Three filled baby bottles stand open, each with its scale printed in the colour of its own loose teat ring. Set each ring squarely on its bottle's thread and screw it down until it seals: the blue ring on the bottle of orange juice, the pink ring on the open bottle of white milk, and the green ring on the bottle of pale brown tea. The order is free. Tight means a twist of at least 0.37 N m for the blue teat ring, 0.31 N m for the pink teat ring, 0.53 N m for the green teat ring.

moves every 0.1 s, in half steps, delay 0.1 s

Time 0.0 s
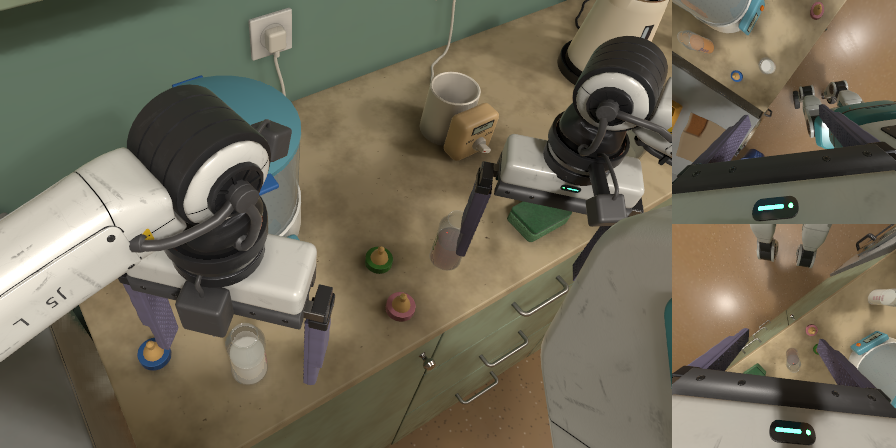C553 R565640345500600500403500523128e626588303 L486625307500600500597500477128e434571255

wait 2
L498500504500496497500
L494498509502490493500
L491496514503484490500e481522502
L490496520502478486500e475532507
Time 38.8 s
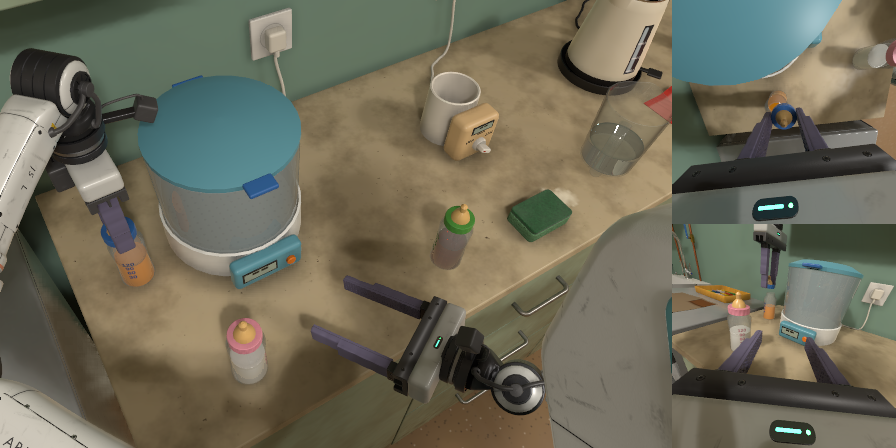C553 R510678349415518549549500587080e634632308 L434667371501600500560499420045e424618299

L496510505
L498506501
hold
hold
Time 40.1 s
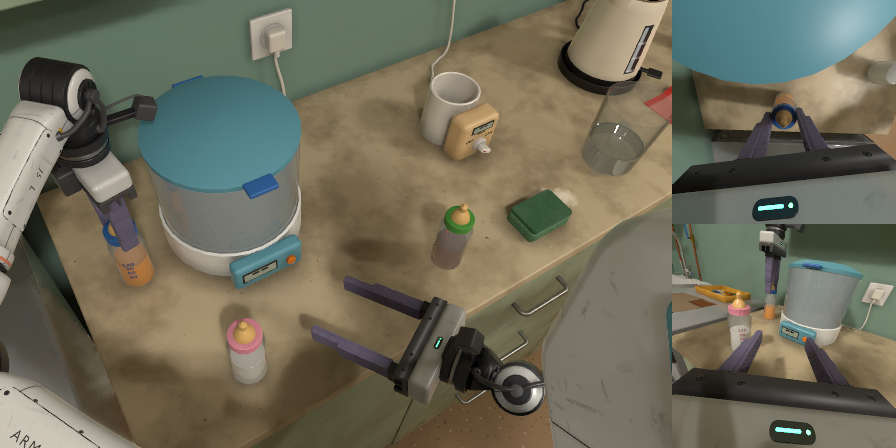C553 R510678349415518549549500587080e634632308 L433672373500600501567501426045e424619299

hold
hold
hold
hold
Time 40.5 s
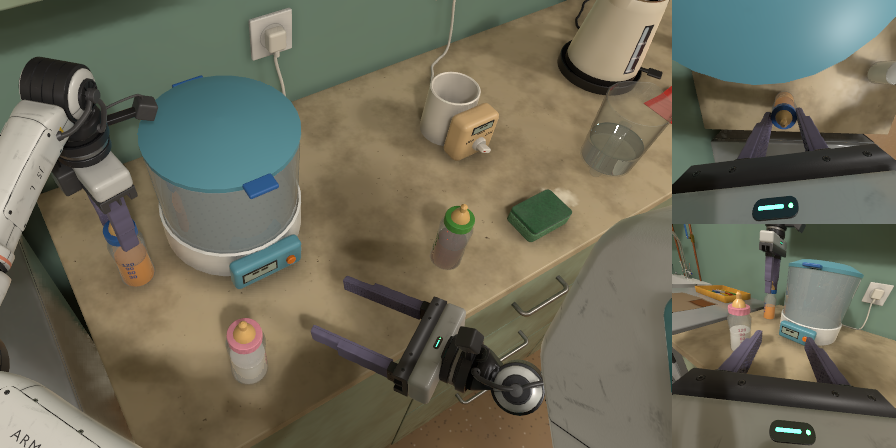C553 R510678349415518549549500587080e634632308 L433672373500600501567501426045e424619300

hold
hold
L499498498
hold
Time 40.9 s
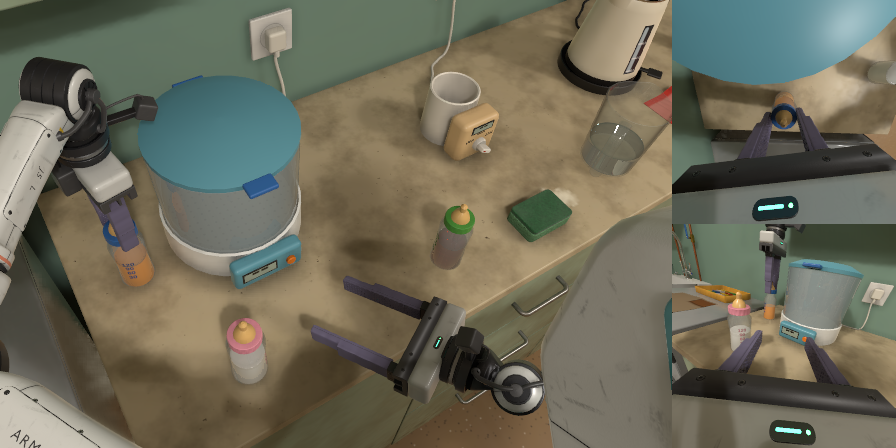C553 R510678349415518549549500587080e634632308 L433672373500600501567501426045e424619300

hold
L502500499
L502502499
L500504500
L500508500
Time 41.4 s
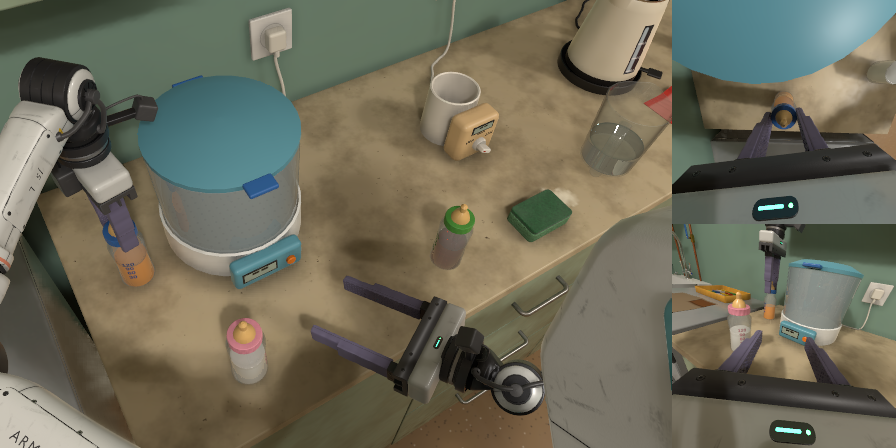C553 R510678349415518549549500587080e634632308 L433672373500600501567501426045e424619299

L500510500
L500510500
L500508500
L500508500
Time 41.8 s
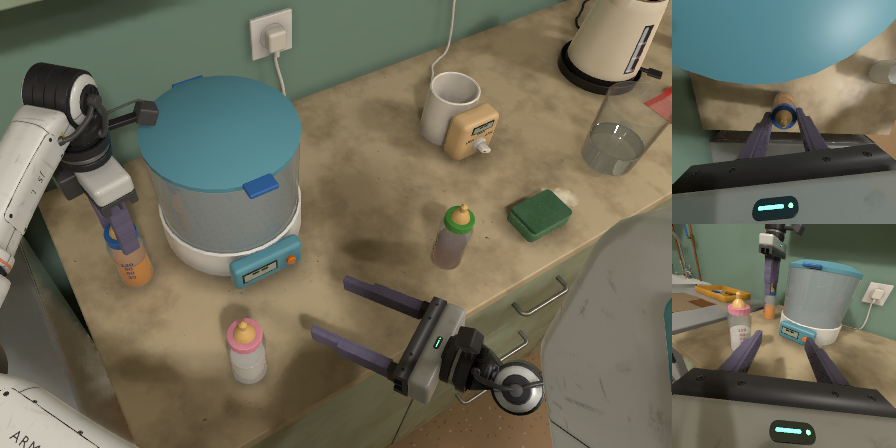C553 R510678349415518549549500587080e634632308 L433674373500600501567501426045e424619299

L500500500
hold
hold
hold
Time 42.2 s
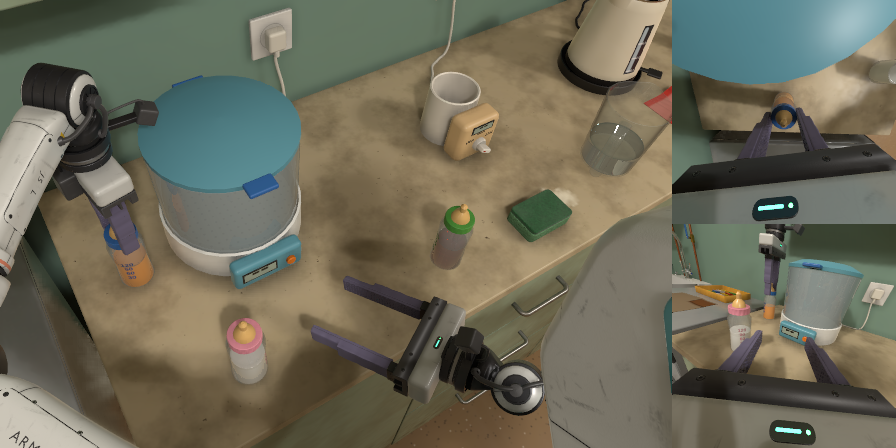C553 R510678349415518549549500587080e634632308 L433674373500600501567501426045e424619299

hold
hold
hold
L500504500
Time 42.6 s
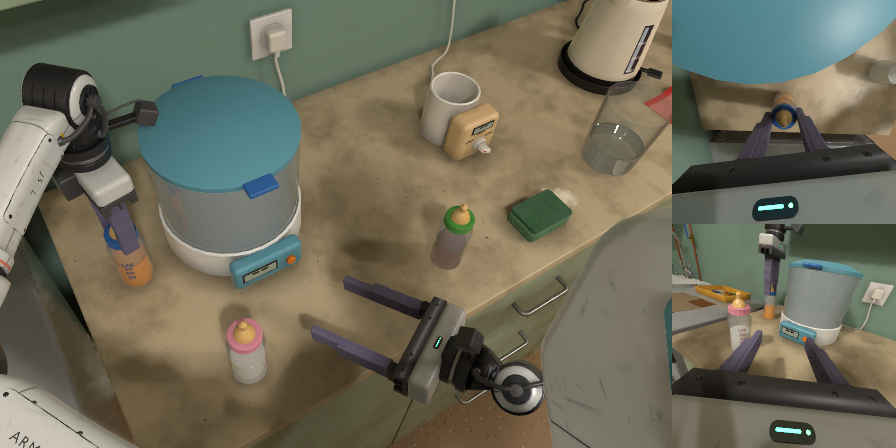C553 R510678349415518549549500587080e634632308 L433674373500600501567501426045e423619299

L500510500500502500500
L500512500500520500500
L500512500500548500500
L498512501498570501500
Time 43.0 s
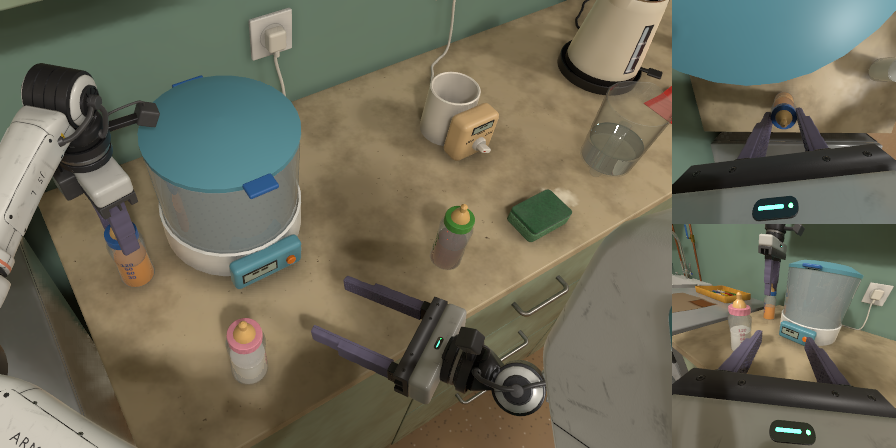C553 R510678349414518549549500587080e634632308 L433674373500600501562501422045e424619299

L498512501498584501500
L497510500500592500500
L499510498500594500500
L497510500500594503500
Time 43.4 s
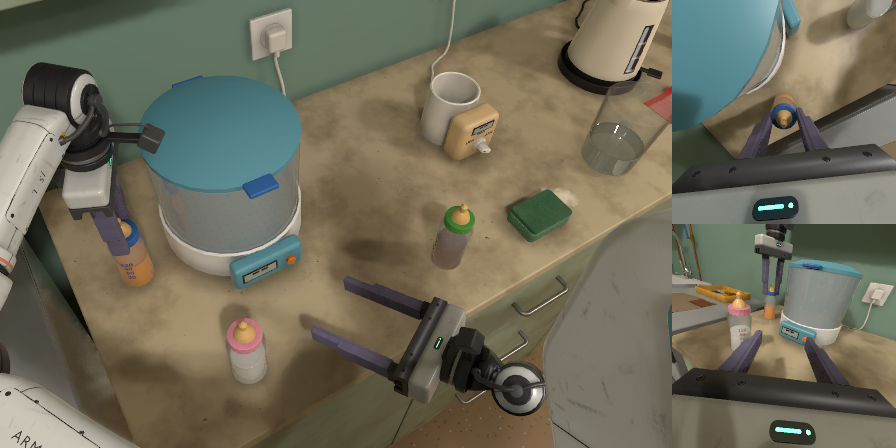C553 R510678349415518549549500587080e634632308 L433674373500600501508501400045e424620299

L497510500500596503500
L496510498498596501500
L496510498501594502500
L496510498501594502500
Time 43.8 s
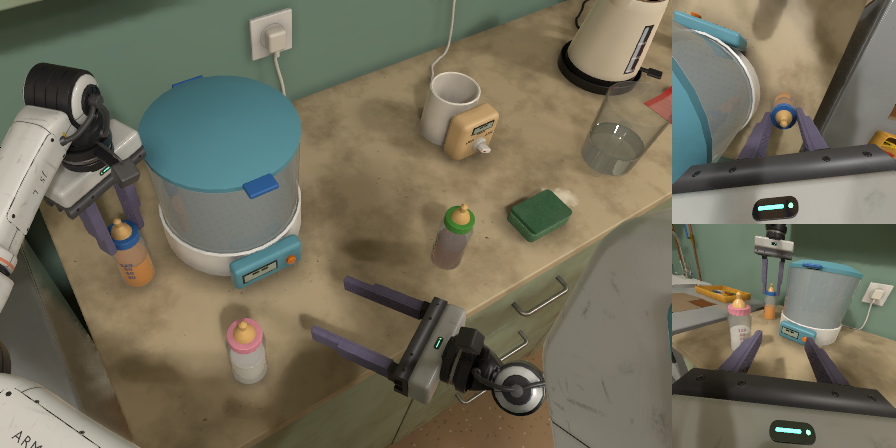C553 R510678349415518549549500587080e634632308 L434674373500600501440501420045e424620300

L494510499500594503500
L496512501500596503500
L494512499500596503500
L494510499500594503500
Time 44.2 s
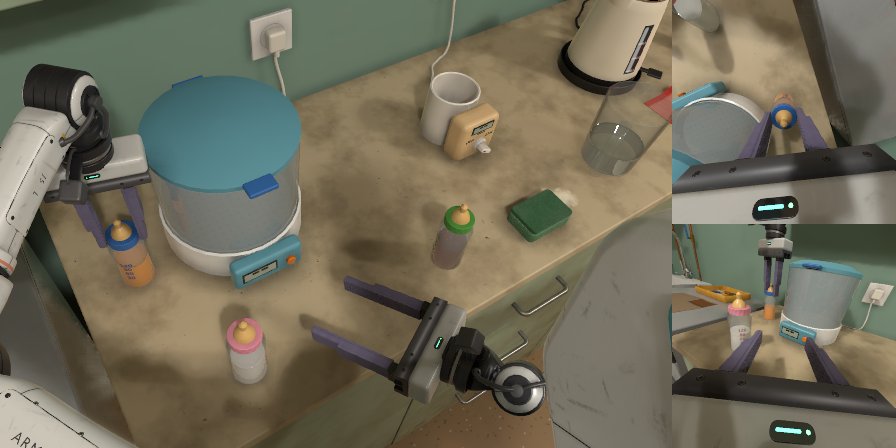C553 R510678349414518549549500587080e634632308 L434674373500600501402501478045e424620299

L494510499500594503500
L494512499500586503500
L494512499500576503500
L494512499500548503500
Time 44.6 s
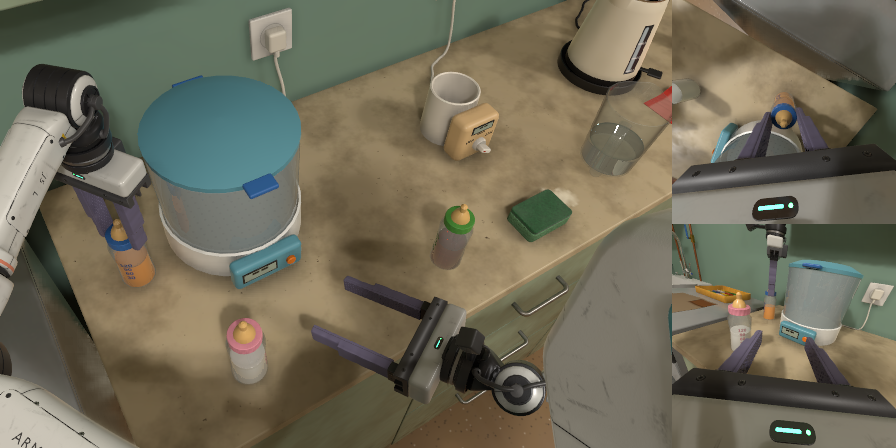C553 R510678349415518549549500587080e634632308 L434674373501600501411500545045e424621299

L494512499500518503500
hold
L493510500501502502500
hold
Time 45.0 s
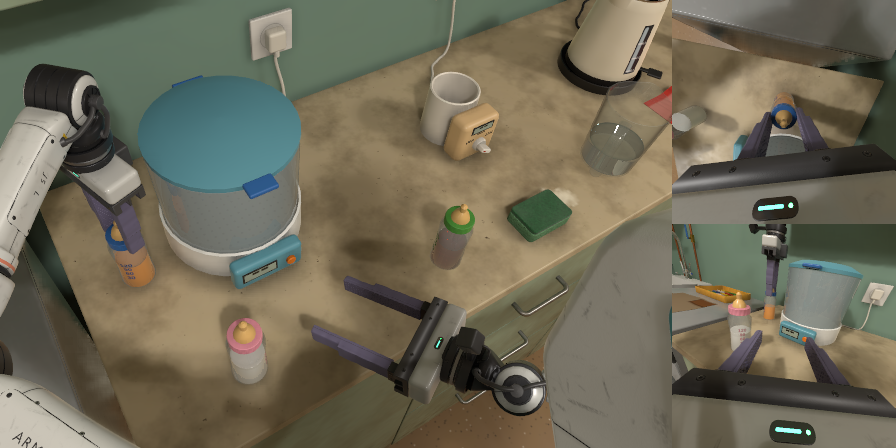C553 R510678349415518549549500587080e634632308 L434674373501600501422500563045e424621300

hold
L496494501
L496486498
L510478487
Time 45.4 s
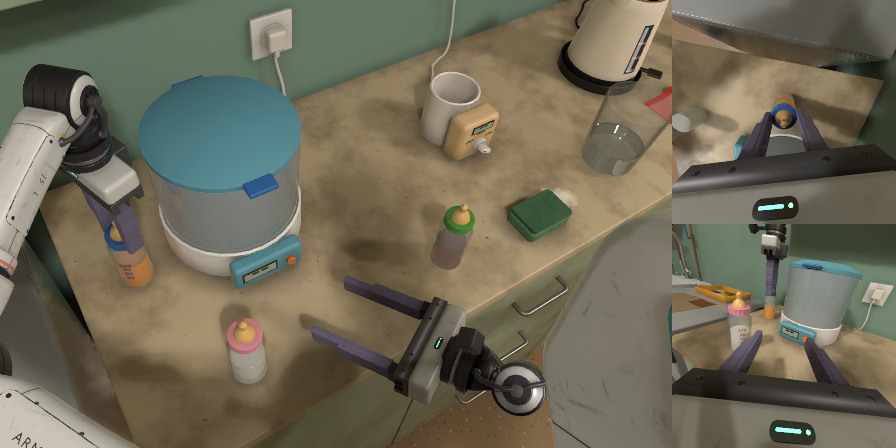C553 R510678349415518549549500587080e634632308 L433674373500600501423500564045e424621299

L529476475
L546482462
L558490451
L569494445
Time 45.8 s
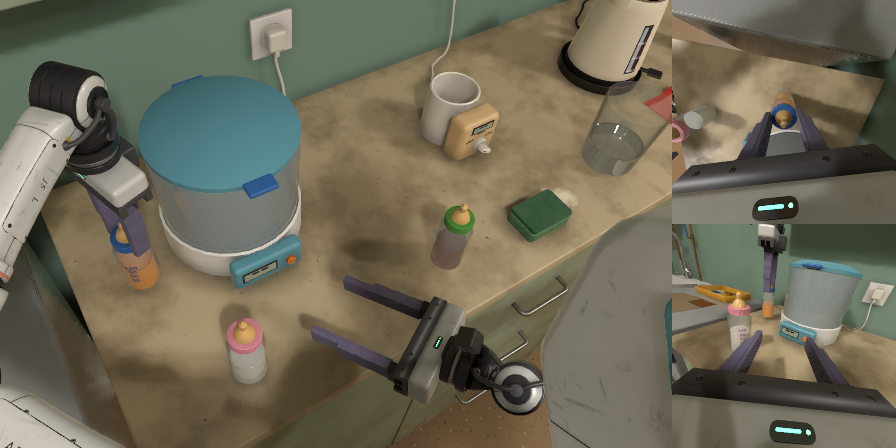C553 R510678349414518549549500587080e634632308 L439670368499600502423499564045e422620296

L576498444
L584500451
L588500460
L592498475
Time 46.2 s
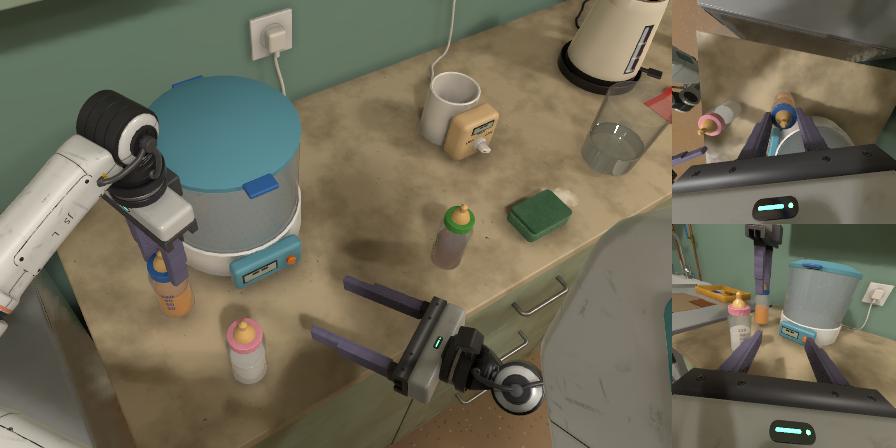C553 R510678349414518549549500587080e634632308 L455669356499600502423498564045e420620292

L594498488
L597500501
Re500500500 L596500510e538496566
L587500514e539496561
